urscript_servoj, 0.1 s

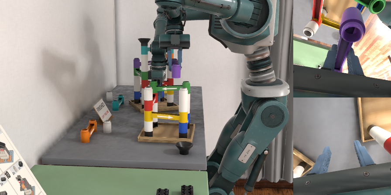R joints 89 13 -116 102 -97 65 94, 370 -10 116, 0 0 -100, 5 100 0, 52. L joints 105 39 -105 134 -83 96 10, 293 177 272, -3 31 -95, -99 -12 0, 23. Torso joints 417. Base. Camera 219 1648 486, 12 -97 -22, -99 -12 -1
servoj([1.5481, 0.2211, -2.0272, 1.7811, -1.6996, 1.1292, 1.6426]) # right
rq_move(135) # right
servoj([1.8242, 0.6773, -1.8312, 2.3390, -1.4455, 1.6725, 0.1763]) # left
rq_move(202) # left
set_torso([0.417])
set_base([0.000, 0.000, 0.0000])

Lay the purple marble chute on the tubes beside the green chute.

servoj([1.7954, 0.5852, -1.8354, 2.4272, -1.4785, 1.6429, 0.2189]) # left
rq_move(255) # left
